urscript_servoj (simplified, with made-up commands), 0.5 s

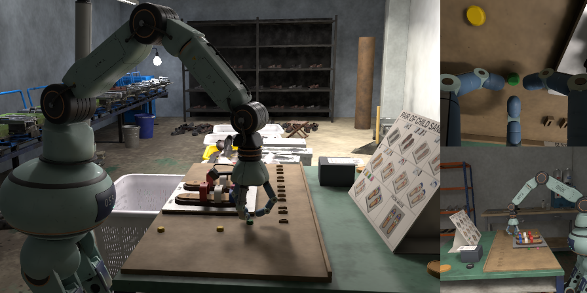R joints 19 45 87 3 43 -91, 533 -186 892, 1 0 -100, 33 94 0, 26, tips 0 -21 132, 18 10 132, -18 11 133. Torso joints 309. Base. Camera 593 -1249 1299, -12 97 -21, 99 12 -1
servoj([0.3301, 0.7838, 1.5174, 0.0458, 0.7470, -1.5932])
rq_move(208)
set_thumb([0.000, -0.021, 0.132])
set_index([0.018, 0.010, 0.132])
set_middle([-0.018, 0.011, 0.133])
set_torso([0.309])
set_base([0.000, 0.000, 0.0000])

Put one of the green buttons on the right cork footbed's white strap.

servoj([0.3291, 0.8215, 1.5135, 0.0476, 0.7128, -1.5947])
set_thumb([0.000, -0.020, 0.132])
set_index([0.019, 0.010, 0.132])
